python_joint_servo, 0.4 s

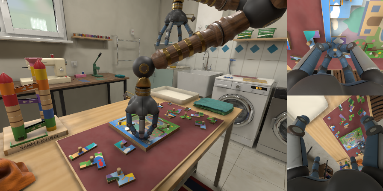R joints 68 87 -83 110 90 -98 -48, 600 -399 440, 0 0 -100, 0 100 0, 195, tips 0 -110 179, 109 0 179, 0 109 179, -109 0 179. L joints -73 72 121 98 -66 -65 87, 541 27 51, 0 0 -100, 54 -84 0, 7, tips 0 13 179, 14 0 179, 0 -13 179, -13 0 179. Torso joints 480. Camera 261 460 388, 51 -80 -30, -84 -54 3
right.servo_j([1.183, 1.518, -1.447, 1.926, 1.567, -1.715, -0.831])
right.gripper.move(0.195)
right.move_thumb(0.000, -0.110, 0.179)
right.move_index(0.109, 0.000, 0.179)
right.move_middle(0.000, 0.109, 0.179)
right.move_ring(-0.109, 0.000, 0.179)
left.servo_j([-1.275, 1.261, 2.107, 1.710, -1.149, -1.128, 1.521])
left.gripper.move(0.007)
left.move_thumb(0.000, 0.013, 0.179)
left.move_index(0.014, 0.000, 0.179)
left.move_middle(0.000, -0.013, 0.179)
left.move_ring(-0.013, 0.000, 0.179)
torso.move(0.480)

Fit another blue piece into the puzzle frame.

left.servo_j([-1.275, 1.260, 2.108, 1.709, -1.148, -1.127, 1.522])
left.gripper.move(0.012)
left.move_thumb(0.000, 0.016, 0.178)
left.move_index(0.017, 0.000, 0.179)
left.move_middle(0.000, -0.016, 0.178)
left.move_ring(-0.016, 0.000, 0.179)
